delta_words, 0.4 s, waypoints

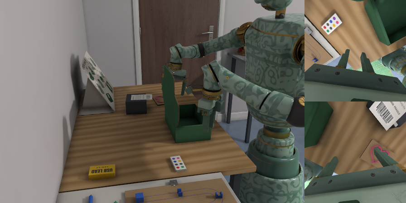R 100 495 1361, -12 99 -7, -84 -7 54, 110. L 199 468 883, -3 100 1, 61 1 79, 35. Base. Camera 595, -1 38 93, 100 3 0

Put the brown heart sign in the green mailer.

R left 28 down 16 away 60 tipaway 4 ccw 26 tipright 3 open 1 L near 5 tipnear 1 cw 4 tipright 2 B500500500
